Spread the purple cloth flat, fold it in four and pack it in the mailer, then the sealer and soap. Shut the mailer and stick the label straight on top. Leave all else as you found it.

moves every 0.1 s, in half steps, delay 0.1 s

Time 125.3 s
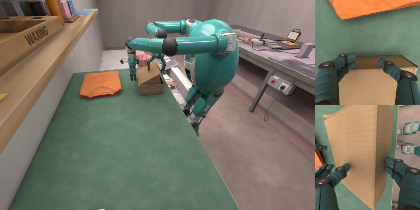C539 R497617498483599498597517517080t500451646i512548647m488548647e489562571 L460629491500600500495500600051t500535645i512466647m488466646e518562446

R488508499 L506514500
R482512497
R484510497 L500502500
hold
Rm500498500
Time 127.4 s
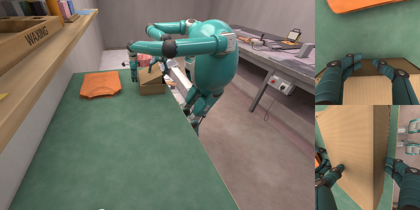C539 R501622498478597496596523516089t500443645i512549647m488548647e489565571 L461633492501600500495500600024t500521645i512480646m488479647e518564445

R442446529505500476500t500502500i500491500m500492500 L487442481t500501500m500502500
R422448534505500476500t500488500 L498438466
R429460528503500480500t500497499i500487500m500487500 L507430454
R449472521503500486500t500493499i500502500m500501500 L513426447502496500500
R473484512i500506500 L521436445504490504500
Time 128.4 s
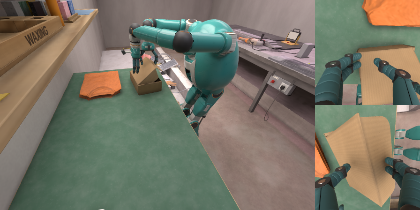C539 R484607508500600500599500517080t500451646i512548647m488550647e489558581 L467605470489599506472491596028t500523646i512479647m488478647e531549418

L543500450519448523500
L543500452519446521500
Rm500498500 L543500452517446521500e579492442
L544500454517448523500e581488449
L543500452517448523500e580496456
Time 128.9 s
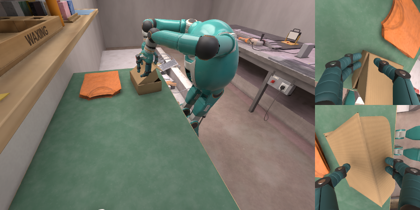C539 R484607508500600500599500517081t500451646i512548647m488549646e489558581 L478604456463592510434466567028t500523646i512479647m488478647e552548397

Rm500498500 L543498452517446521500e574502464
L543502452517446521500e572498470
Rm500497500 L542498454517446523500e569496476
L542502454517448523500
L542500454517448523500
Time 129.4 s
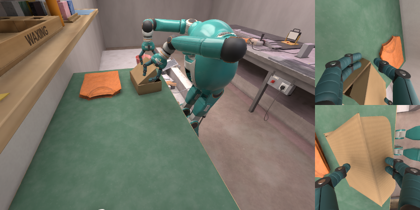C539 R485607508500600500599500517081t500451646i512548647m488549646e489558581 L489603443441581500421442522028t500523646i512479647m488478647e573547387

Rm500497501 L538500458515452521500
Rm500496501 L530500466513460517500
L517500479509476510500
hold
hold
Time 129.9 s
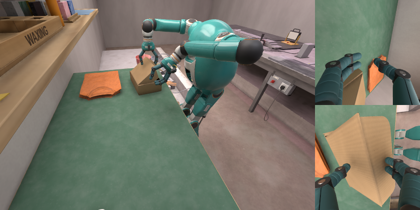C539 R485607508500600500599500517080t500451646i512548647m488549647e489558581 L498603432431571485431429484028t500523646i512479647m488478647e584547384

Rm500496500
L500500500
hold
L497502512502504498500t500507500i500492500m500493500
Rm500496500 L492502534508514494500t500512500i500487500m500488500
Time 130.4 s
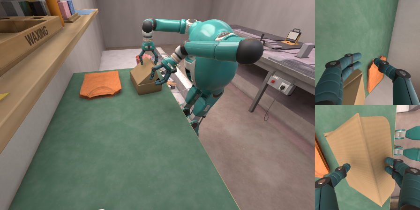C539 R485607508500600500599500517080t500451646i512548647m488549647e489558581 L498603432431571485431429484028t500523646i512478647m488478647e584547384

L485504557514526491500i500489500
Rm500495500 L480506577517536489500
L477506587519542487500e460502508
L477506591521544485500e455502511
L477510587521542485500
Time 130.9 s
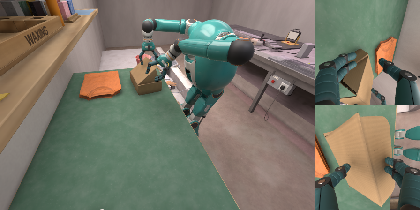C539 R485608508500600500599500517080t500451646i512548647m488548647e489558581 L494604452439578515421438497051t500535646i512467647m488466647e577548385

L474518582519540487500
L480532567517536489500
L487540547514528491500
Rm500497500 L498542532508516496500
L511538523504506500500
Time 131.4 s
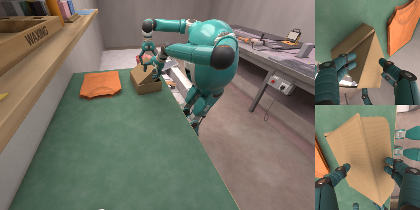C539 R485607508500600500599500517079t500451646i512548647m488547646e489558581 L490611471457579544417447514052t500535646i512466647m488466647e564555389

L517532517
L513526511500500502500
L510524507498500504500e498506500
Rm500498501 L508522506498500506500
L506518504498500504500m500500499
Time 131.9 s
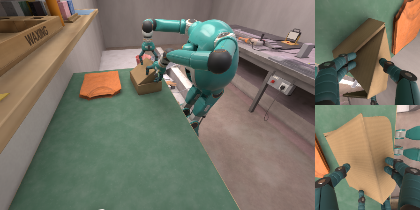C539 R484608508500600500599500517079t500451646i512548647m488547646e489558581 L493619474456578544418445516053t500536646i512466647m488466647e562559389

hold
Rm500501500 Lm500501499
hold
Rm500502499
Lt500498499m500502500
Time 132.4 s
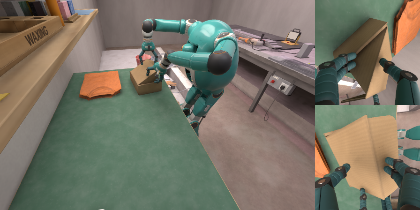C539 R484607508500600500599500517079t500451646i512548647m488547647e489558581 L494621475455577544419444516054t500536646i512466647m488465646e563560389

hold
Rm500501500 Lt500497499
Lm500502500
R510492499498492506500
R524482499495482514500 Lt500497500m500503500
R532476498493476520500
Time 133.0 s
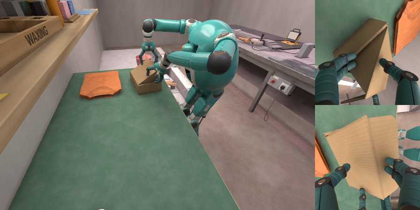C539 R485607508498600500598502519080t500451646i512548647m488548646e489558581 L494621475455578544419444516053t500536645i512466647m488465646e563560389

R534480496493476520500 Lt500497500
R524496497495482514500 Lt500496500
R508520498498490506500
R498536498 Lm500503500
R494542496500500500500
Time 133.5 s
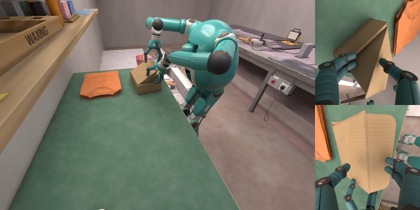C539 R491605507484599494592517536080t500451646i512548647m488548647e489556583 L494621475455578544419444516053t500536645i512466647m488465647e563560389

R490540495 L503494490m500504500
R486536495 L509480473
R488526495i500499500 L502462462t500499500
R492514496 L485448453498502500500t500502500m500499500
Rm500499500 L458454460490514497500m500498500
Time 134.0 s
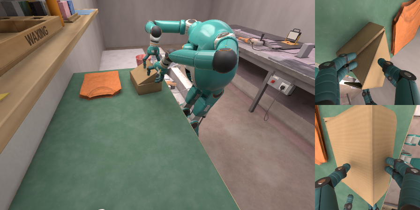C539 R489615505484599494592517536081t500451646i512549646m488549646e489562582 L494616470455578544419444516048t500532645i512466647m488468647e567557387

R496504498i500498500 L433472476477532491500
L412492495467548488500m500498500
R496504500 L398504508459558486500t500501500m500499500
R496504500i500497501m500498501 L397512516455562486500
L403516519457560488500
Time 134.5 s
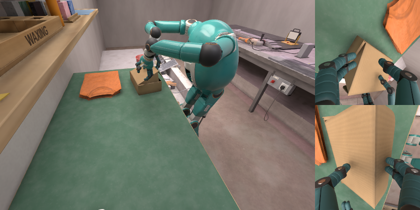C539 R488616505484599494592517536081t500451646i512549646m488549646e489562582 L475611465475590536427458554051t500534645i512466647m488466647e549554398

R498502498 L421522528463552490500
R496504498i500497500 L446528543469540492500
Rm500498500 L463536558476532495500
R498504498 L470542568478528497500
R498504498i500497500m500497500 L474544570480524497500
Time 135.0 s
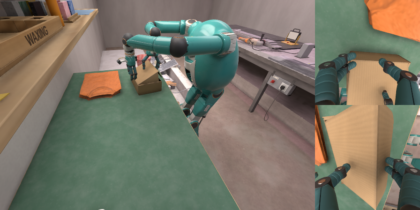C539 R487616505484599494592517536080t500451646i512549647m488549647e489562582 L458617475496599514458486590051t500535645i512466647m488466647e524556428

R496504498 L479544563484522497500
R496504498 L489538547488516497500
Rm500498500 L498534528492510498500
R498504498 L503530516
R496504498 L508530508
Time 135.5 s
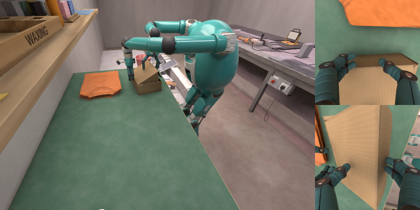C539 R487617505484599494592517536080t500451646i512548647m488548647e489563582 L454628489501600501475500597051t500535645i512466647m488466647e517561450

R492506496i500497500 L508522504
R488508495 L504510502
R484510493 L502502502500500500500
R482512493m500498500
R484510493
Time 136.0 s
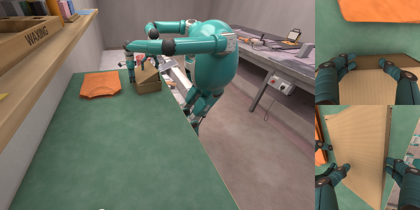C539 R485618504485599494592517536080t500451646i512549646m488549647e489563581 L455632491500600500475500597052t500535645i512466647m488466647e517563450

hold
Rm500496500
hold
Ri500495501
R498506500
R502514502i500494501m500495500
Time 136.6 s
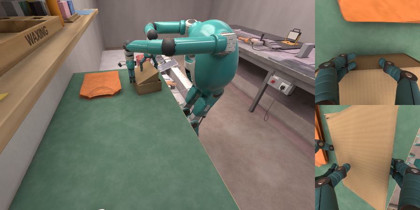C539 R483619503485599494592517536081t500451646i512549647m488549646e489564581 L455632491500600500475500597052t500535645i512466647m488466647e517563450

R504518504i500494500
R508518504
R506514504
R504508502
Rt500503500 L500502500
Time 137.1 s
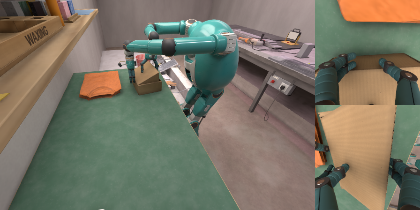C539 R485622504483598493592518536081t500448645i512547647m488547646e489566582 L455632491500600500475500597052t500535645i512466647m488466647e517563450

Rt500504500i500497500m500498500
hold
R502508502t500505501
R506514504
R508514504t500506501m500499501
Rt500507501i500498500
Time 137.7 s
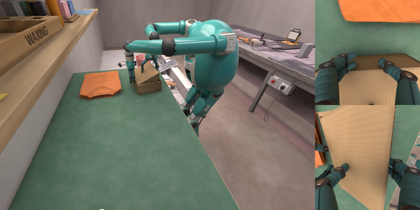C539 R485623504483598493592518536082t500448645i512547647m488547646e489566582 L455633490500600500475500597052t500535645i512466647m488466647e517564450

Rt500508501
Rt500509501
Rt500509500
R504506504t500500501i500507500m500508500
R508506504502500494500t500492501i500516500m500517499
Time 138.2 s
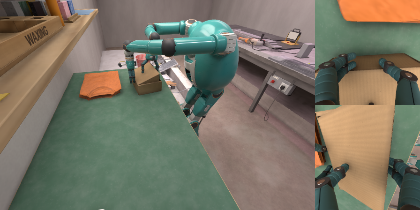C539 R486623504483598493592519535084t500448646i512549647m488549647e489567582 L455633490500600500475500597052t500535645i512466647m488466647e517564450

R510508505504500492500t500489501i500517500m500518499
R510506505t500489500i500510499m500510499 Lm500499500
R508506504504500494500t500491499i500503500m500502500
R508506504504500494500t500493499i500499500m500498500e502496498
R508506504504500494500t500495499
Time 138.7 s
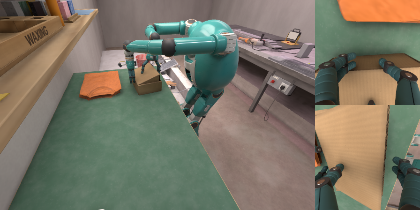C539 R488624505486599495592515536114t500434646i512565647m488566646e489567582 L455633491500600500475500597052t500535645i512466647m488466647e517564450

R508506504502500494500
R508508504502500494500t500501500
R508508504504500494500
R508510504504498492500t500506501 Lm500500501
R508510504504498492500t500508502
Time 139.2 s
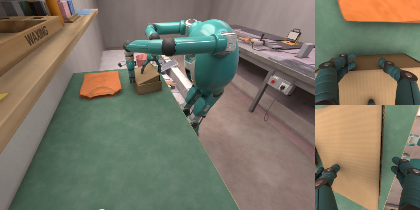C539 R489625506489599496593511536121t500426643i512564647m488564647e489567582 L455633491500600500475500597052t500535645i512466647m488466646e517563450

R508512504t500510503
R508514504502500496500t500512503 Lm500501500
R508518504t500514504
R506518504502500496500t500513503
R506516502t500512503 Lm500501499
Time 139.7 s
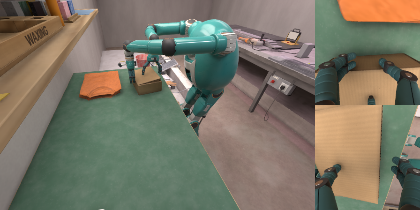C539 R491627506492600497593509536116t500431644i512564647m488564647e489568582 L455633490500600500475500597052t500535645i512466647m488466647e517563450

R504514502
R504512502
hold
hold
R504502502 Lm500501500
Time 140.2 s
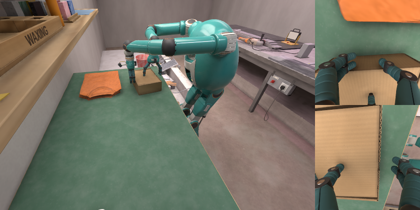C539 R491629506492600497593509536111t500436646i512564647m488564647e489569582 L455633490500600500475500597052t500535645i512466647m488466646e517563450

R504492502t500506501
R502480502
R500468500t500501500
R500462500t500495499
R500466500t500494499
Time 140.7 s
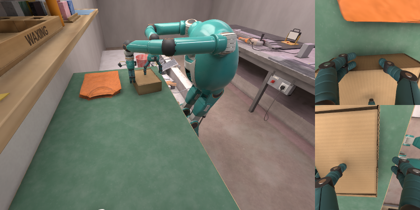C539 R491625506493600497593507536106t500441647i512564647m488564647e489567582 L455633491500600500475500597052t500535645i512466647m488466647e517563450

R500480500t500495499
hold
hold
R500500500
R498498502t500505500i500496500m500496500 L500496500t500496500i500505500m500505500
R484488505500500498500t500513500i500488500m500488500 L492480496t500488500i500512500m500512500
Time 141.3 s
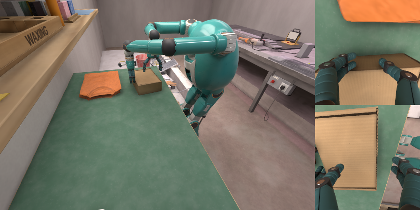C539 R491620507494600497593507536111t500435646i512564647m488564647e489565582 L455633490500600500475500597052t500535645i512466647m488466647e517563450

R466478508502500498500m500488500 L483460491t500492499i500507499m500506499
R459472510502500496500i500489500m500488500 L491444478t500480494i500516496m500515496
R457470510502500496500t500504500i500489500m500488500 L506436464t500469487i500525491m500524492
R456470508502500496500t500503500i500488500m500488500 L519428453t500501501i500500501m500500501
R456470508502500496500t500505500i500488500m500488500 L527424446502496502500t500497501i500504500m500505500
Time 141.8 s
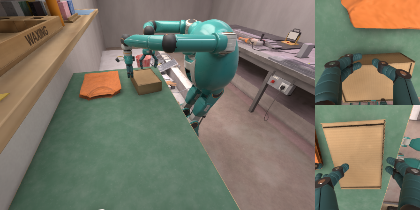C539 R483614509496600498593504536084t500448646i512550647m488548647e489561584 L454621486500600500475500597011t500512640i512485643m488484643e518557447

R460472508502500496500t500507500i500488500m500488500 L531434444504488506500t500517507i500488504m500489504
R464476508t500509500i500488500m500488500 L535450442507478510500i500493502m500494502
R478486505502500498500t500509500i500488500m500488500 L541470442511466515500t500509503e555470401
Rt500509500i500488500m500489500 L545486439513454521500
Rt500511500i500495500m500495500 L549494439515450525500
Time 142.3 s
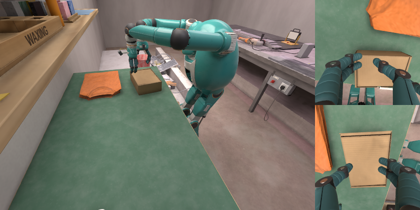C539 R473607512500600500593500536056t500458646i512532647m488531647e489558584 L462605470491599504460492591026t500522645i512479646m488479646e528547423

Rt500512500i500495500m500496500 L549496439516448527500
Rt500512500i500497500 L549498441518446527500
Rt500508498i500491498m500492498 L549498441518446527500
Rt500504500i500498500m500499500 L549500441517448525500
Rt500508498i500494499m500494499 L549500441515448525500
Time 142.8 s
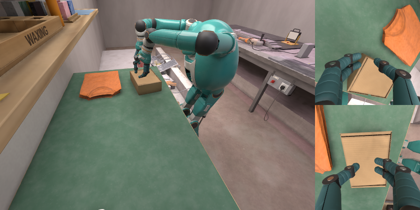C539 R474607511500600500593500536032t500474646i512523647m488523646e489558583 L475604453462592508427465558028t500523646i512478646m488478646e551545398

Rt500501501i500503501m500502501 L549500443516446527500
L549498443518446527500
Rt500497501 L547498441518446527500
Rm500502500 L547498443516448527500
L541500450513454523500
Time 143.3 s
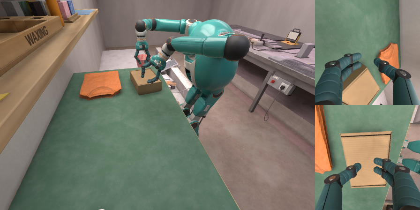C539 R474607511500600500593500536028t500477646i512522647m488522647e489558583 L487603437439579496421439511028t500523646i512478646m488478646e575545387

L532500458513462519500
L517500477509476512500
L506500494
hold
L500500500
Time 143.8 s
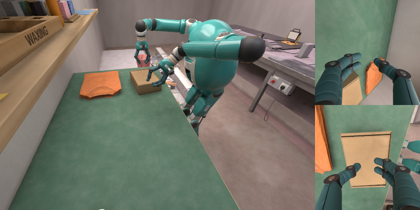C539 R474607511500600500593500536030t500476646i512523647m488523646e489558583 L494603428431570484432429483028t500523646i512478646m488478646e585545384

hold
B500502501
B501505502
B501508504
B502511506
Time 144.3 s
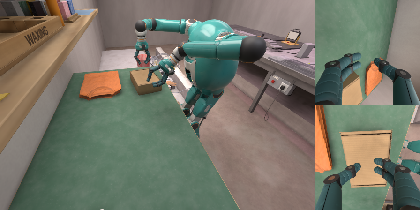C539 R474607510500600500593500537030t500476646i512523647m488523646e489558582 L495603426431571484431429483028t500523646i512478646m488478646e586545383

B502515507
B502518508
B503520509
B503523511
B504526513
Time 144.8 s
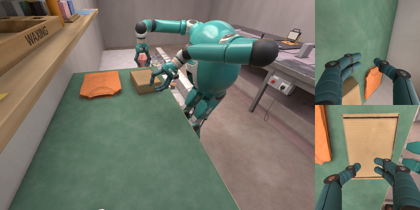C539 R475607497500600500592500539030t500476646i512523647m488523646e488558571 L499603414432571482432429481028t500523646i512478646m488478646e590545375

B504528514
B504530515
B504532515
B504534516
B505536517
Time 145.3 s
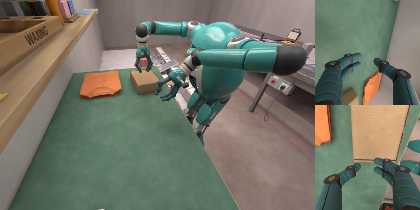C539 R479607473500600500590500544030t500476646i512523647m488523646e488558549 L507603392433571478433429477028t500523646i512478646m488478646e600545359

B505537518
B505538518
B505538518
B505538519
B505539519
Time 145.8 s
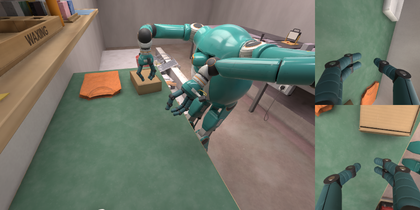C539 R485607445500600500586500551030t500476646i512523647m488523646e489558521 L519603365434571473435429473028t500523646i512478646m488478646e614545339

B505539518
B505538518
B505537518
B505536518
B504535517
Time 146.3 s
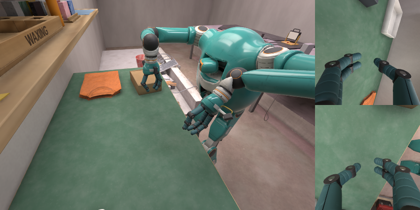C539 R493607416500600500582500557030t500476646i512523647m488523646e492558492 L533603339436571469437429468028t500523646i512478646m488478646e630545320

B504533516
B504532515
B504530514
B504527513
B504525512
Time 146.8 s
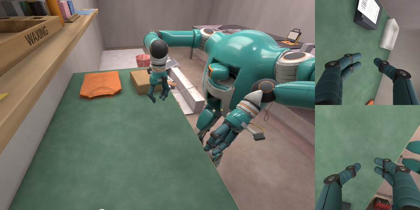C539 R502607392500600500579500561030t500476646i512523647m488523646e496558468 L546603318438571465439429464028t500523646i512478646m488478646e644545304

B503522511
B502519510
B502516508
B502513506
B502511505
